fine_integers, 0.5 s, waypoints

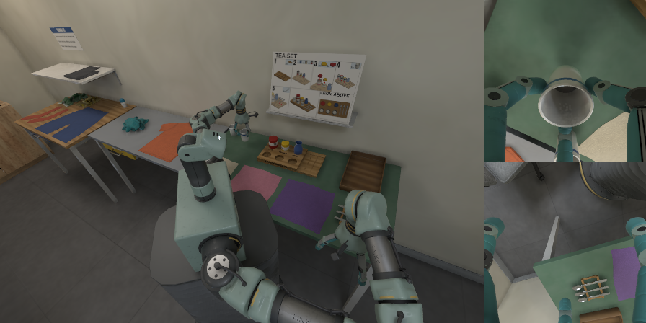R 410 -190 197, 0 0 -100, 0 100 0, 142, tips 0 -82 147, 71 41 147, -71 41 147. L 246 716 103, 1 0 -100, 44 -90 0, 51, tips 0 34 146, 29 -17 146, -29 -17 146. Base. Camera 120 -455 892, 5 75 -66, 98 -18 -13
40992,-19028,19690,1,-31392,18,14210,0,-8182,14668,7070,4081,14674,-7069,4079,14675,24612,71572,10257,-30586,-7072,-111,5102,0,3415,14644,2855,-1654,14619,-2888,-1675,14593,0,0,0

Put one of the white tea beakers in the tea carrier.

40967,-19028,19695,4,-31397,13,14210,0,-8180,14669,7067,4080,14675,-7068,4079,14675,28376,59089,11439,-31304,-2515,10,3628,0,2967,14549,2271,-1279,14466,-2302,-1309,14443,2,-4,3
